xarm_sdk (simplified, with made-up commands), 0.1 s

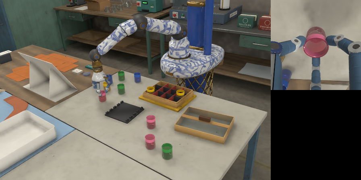R 628 -199 72, -1 0 -100, 91 -40 -1, 43, tips 0 -29 147, 26 15 147, -25 15 147. Base. Camera 1557 1038 887, -62 -62 -47, -68 73 -8
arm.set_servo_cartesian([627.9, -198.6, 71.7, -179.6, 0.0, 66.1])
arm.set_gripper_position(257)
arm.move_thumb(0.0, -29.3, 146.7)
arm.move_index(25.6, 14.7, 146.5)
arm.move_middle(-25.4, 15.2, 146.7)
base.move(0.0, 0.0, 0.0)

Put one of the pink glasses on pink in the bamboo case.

arm.set_servo_cartesian([617.1, -188.2, 109.4, -179.6, 0.0, 66.1])
arm.set_gripper_position(161)
arm.move_thumb(0.0, -18.7, 143.4)
arm.move_index(12.0, 7.2, 141.0)
arm.move_middle(-12.0, 6.6, 141.2)
base.move(0.0, 0.1, 0.0)
